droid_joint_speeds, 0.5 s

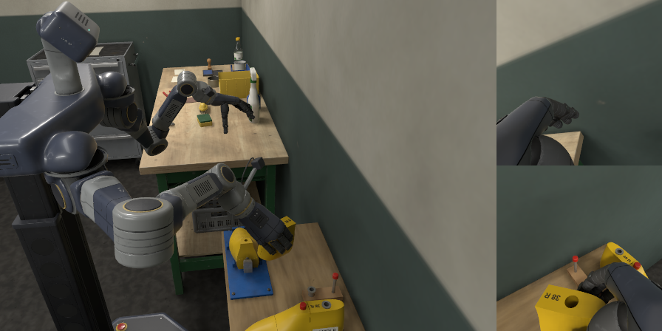R joints 52 100 -104 114 -128 65 -39, 521 -183 162, 33 44 -84, 61 -77 -16, 44, tips 16 16 124, 20 75 125, 4 76 125, -12 76 121, -27 71 109. L joints 70 48 -46 123 37 -94 38, 472 343 247, 33 -13 -93, -87 -43 -25, 96, tips 15 12 123, 21 -106 124, 4 -106 125, -13 -107 122, -28 -104 102. Torso joints 606. Base. Camera 365 -938 823, 9 86 -51, 99 -12 -2

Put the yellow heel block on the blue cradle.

[0.58, -0.02, 0.03, 0.07, 0.34, -0.69, -1.16, 0.69, 0.000, 0.000, 0.000, 0.000, 0.000, 0.000, 0.000, 0.000, 0.000, 0.000, 0.000, 0.000, 0.000, 0.000, 0.000, 0.00, 0.01, 0.00, 0.00, 0.00, 0.00, 0.00, 0.00, 0.000, 0.000, 0.000, 0.000, 0.000, 0.000, 0.000, 0.000, 0.000, 0.000, 0.000, 0.000, 0.000, 0.000, 0.000, -0.001, 0.000, 0.000, 0.000]
